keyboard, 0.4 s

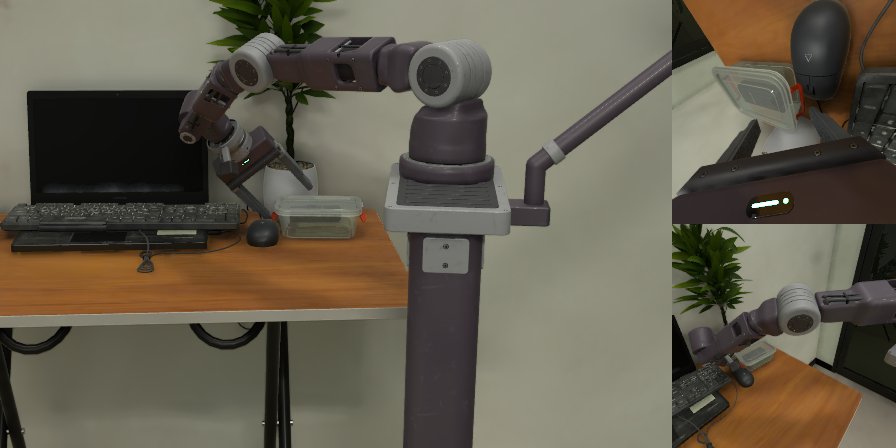R -87 500 1993, 56 71 44, -79 62 1, 85. Camera 558, 0 27 96, 100 -1 0

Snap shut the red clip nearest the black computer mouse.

> d9 f3
